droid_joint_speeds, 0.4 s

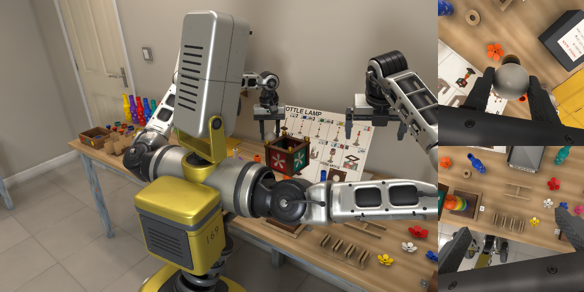R joints 153 78 -106 118 -68 101 -153, 345 -319 396, 41 12 -91, 28 -96 0, 110. L joints 122 9 -123 67 -50 81 68, 519 58 256, -1 0 -100, -39 92 0, 43. Torso joints 359. Base. Camera -498 -443 770, 73 53 -43, 55 -83 -10

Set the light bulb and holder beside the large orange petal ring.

[0.00, 0.00, 0.00, 0.00, 0.00, 0.00, 0.00, 0.00, -0.34, 0.00, -0.18, 0.21, -0.22, -0.50, -0.16, 0.65, 0.001, 0.000, 0.000, 0.000]
